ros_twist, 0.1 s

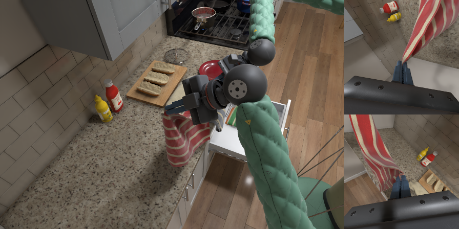R 753 -106 780, 78 14 -61, 49 -73 47, 2. L 872 128 921, 80 -19 -57, -26 75 -60, 2. Base. Camera 805 517 1366, 11 -64 -76, -99 -7 -8

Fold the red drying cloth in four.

right_twist: {linear: {x: -0.045, y: -0.008, z: 0.076}, angular: {x: -0.42, y: 0.24, z: 0.11}}
right_gripper: {position: 0.000}
left_twist: {linear: {x: -0.007, y: 0.110, z: -0.083}, angular: {x: -0.38, y: 0.55, z: 0.33}}
left_gripper: {position: 0.000}
cmd_vel: {linear: {x: 0.000, y: 0.000}, angular: {z: 0.00}}
